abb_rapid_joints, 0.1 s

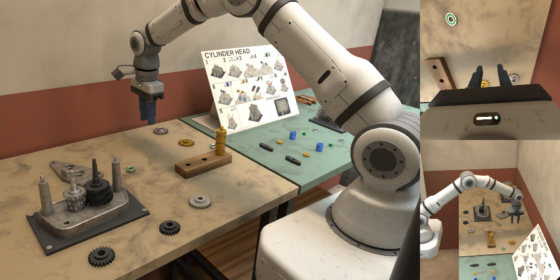R joints -12 50 70 0 60 98, 712 145 101, -1 0 -100, 100 8 -1, 34. Torso joints 499. Base. Camera -183 575 496, 73 -54 -42, -58 -81 6
MoveAbsJ [-12.5,50.0,70.2,0.2,60.3,97.6], vmax, fine, tool0;
g_MoveTo 33.5;
Set_torso [499.3];
Set_base [0.0,0.0,0.0];

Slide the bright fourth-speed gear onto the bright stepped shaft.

MoveAbsJ [-8.8,55.4,61.6,0.1,62.9,93.4], vmax, fine, tool0;
